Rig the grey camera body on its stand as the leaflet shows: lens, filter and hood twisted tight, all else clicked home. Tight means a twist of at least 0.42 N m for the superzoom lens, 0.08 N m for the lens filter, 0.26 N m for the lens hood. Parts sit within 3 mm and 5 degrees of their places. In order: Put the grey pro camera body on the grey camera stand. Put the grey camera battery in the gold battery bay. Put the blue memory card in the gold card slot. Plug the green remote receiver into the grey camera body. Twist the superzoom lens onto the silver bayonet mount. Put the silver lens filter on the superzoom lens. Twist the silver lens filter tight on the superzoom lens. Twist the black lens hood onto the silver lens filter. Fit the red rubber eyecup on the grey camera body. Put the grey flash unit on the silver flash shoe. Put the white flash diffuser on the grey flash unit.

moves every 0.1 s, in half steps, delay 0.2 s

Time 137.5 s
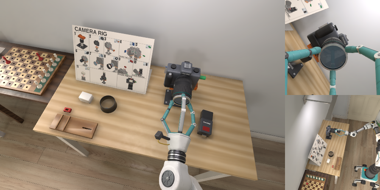C559 R542643326520500598585449483063t500463699i534520699m467520699e555611175

R498496497526500629500
R498496497528500635500
R498496497528500635500
R498496497528500635500e500502500
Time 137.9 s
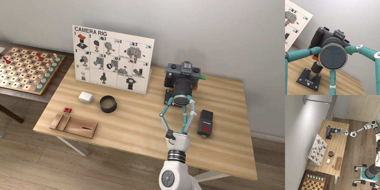C559 R542643326520500598594530481063t500463699i534520699m467520699e555613174

R498496497528500635500
R499498498526500636500
R498498497526500636500
R498498497526500636500
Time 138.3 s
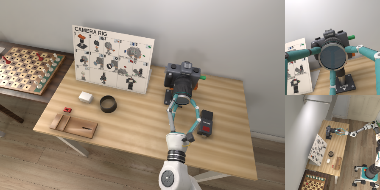C559 R542643326520500598551585490063t500463699i534520699m467520699e555613174

R498498497526500636500
R496498498527500638500
R496498498529500637500
R496498498528502635500e498508501
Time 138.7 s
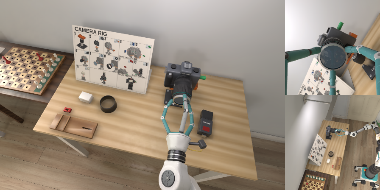C559 R543643326520500598472596506063t500463699i534520699m467520699e555615173

R496498498526500636500
R496498498526500636500
R496498498526500636500
R493498497528500635500
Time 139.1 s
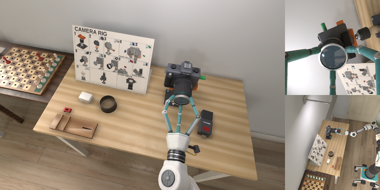C559 R543643326521500598412544518063t500463699i534520699m467520699e555616173

R493498497528500635500e499506498
R493498497528500635500
R493496497526500636500
R493496497526500636500
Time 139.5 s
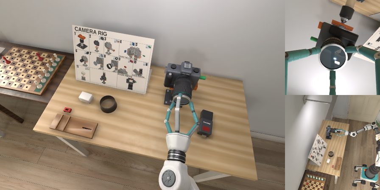C559 R543643326521500598409463519063t500463699i533520699m467520699e554618173

R493496497526500636500
R493496497528500635500e499508496
R495494496528500635500
R496494498528500635500
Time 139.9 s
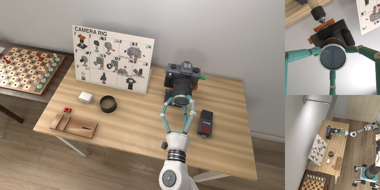C559 R543643326520501598465407508063t500463699i533520699m467520699e554620172

R495494496528500635500
R496494498523500614500
R496494498517500583500e499504498
R496494498512500557500
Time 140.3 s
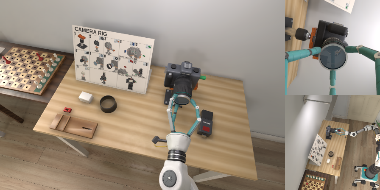C559 R543644326520501598547412491063t500463699i534520699m467520699e554622171

R496494498510500544500
R494494499508500540500e493530490
R494494499508500540500e484560484
R495494496508500538500e478576478
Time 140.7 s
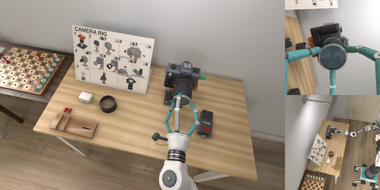C559 R542643326520501598570430486063t500463699i533520699m467520699e553623171

R498496497506500527500
hold
R498494497
hold
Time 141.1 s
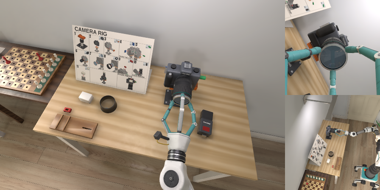C559 R542643326520501598580441484063t500463699i534520699m467520699e551633168

hold
Rt500512497i483490496m516490496
Rt500501500i500500501m500500501
Rt500499500i501501500m499501500
Rt500499500i501501500m499501500
Rt500499500i501501500m499501500
Rt500499500i502501500m498501500
Rt500495500i504502500m496502500
Rt500494500i503501500
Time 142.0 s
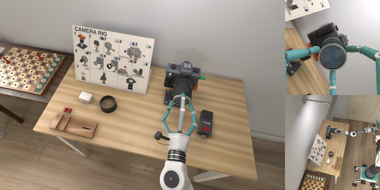C559 R543643325520500598580441484070t500460699i536521700m464521700e551632168

Rt500496500
hold
Rt500501501e496512498
hold
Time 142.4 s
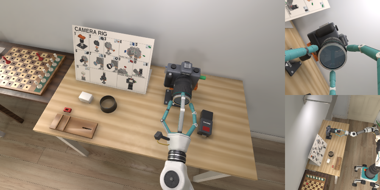C559 R543643325520501598579441484077t500454699i539522700m461523700e551632168

R497498499496500479500e492524496
R497496499489500440500e491526497
R497496499483500406500
R497496499478500387500
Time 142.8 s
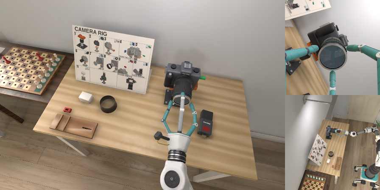C559 R543643325520501598572432486077t500455700i539522700m461523700e550635168

R497494499476500381500
R497496499476500381500
R496496498478500380500
R496496498476500381500
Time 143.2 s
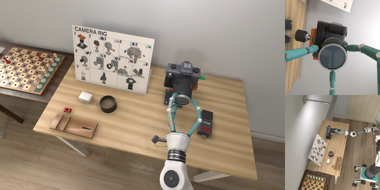C559 R543643326520501598503400500077t500455700i539522700m461523700e551631169

R497496499476500381500
R497494499476500381500
R497496499475500380500e507476507
R497496499475500380500
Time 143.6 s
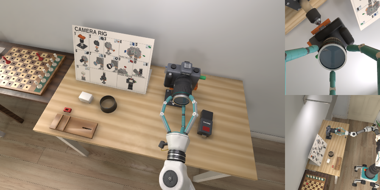C559 R543643326520501598445418512077t500455700i539522700m461523700e552627170

R496496498476500381500
R496496498476500381500
R496496498481500402500
R497496499488500438500
